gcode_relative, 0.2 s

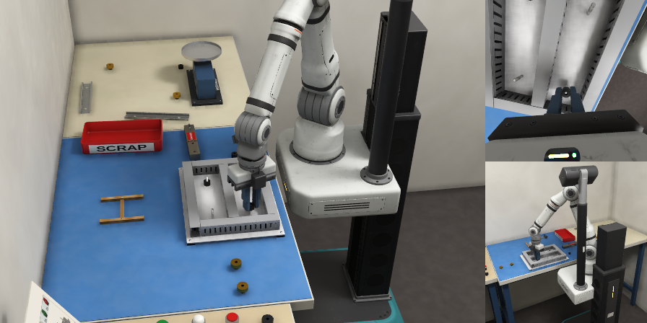R 294 303 893, 0 0 -100, -93 -38 0, 16. Base. Camera 469 1637 1959, -9 -82 -57, -99 11 0

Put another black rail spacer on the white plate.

G91 G1 X-0.1 Y-0.1 Z-4.5 A0.0 B0.0 C0.0 S0.0
